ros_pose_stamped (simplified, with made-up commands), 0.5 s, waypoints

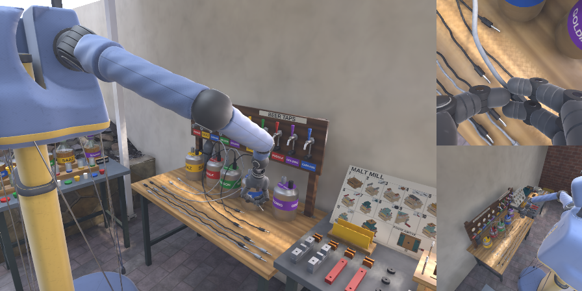R 701 -547 164, 19 24 -95, 75 -66 -1, 0, tips 0 -10 160, 15 7 162, -15 2 158. Base. Camera -210 -1355 845, 61 73 -31, 77 -63 2
pose: {position: {x: 0.7014, y: -0.5466, z: 0.1641}, orientation: {x: -0.900, y: -0.409, z: -0.138, w: 0.068}}
gripper: {position: 0.0000}
thumb: {thumb_x: 0.0000, thumb_y: -0.0104, thumb_z: 0.1603}
index: {index_x: 0.0152, index_y: 0.0067, index_z: 0.1621}
middle: {middle_x: -0.0152, middle_y: 0.0023, middle_z: 0.1580}
base: {forward: 0.0000, left: 0.0000, turn_left: 0.000}

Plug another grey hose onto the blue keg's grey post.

pose: {position: {x: 0.6771, y: -0.6021, z: 0.1092}, orientation: {x: -0.836, y: -0.548, z: 0.031, w: -0.016}}
thumb: {thumb_x: 0.0000, thumb_y: -0.0013, thumb_z: 0.1543}
index: {index_x: 0.0152, index_y: -0.0033, index_z: 0.1561}
middle: {middle_x: -0.0152, middle_y: 0.0009, middle_z: 0.1575}
base: {forward: 0.0000, left: 0.0001, turn_left: 0.000}
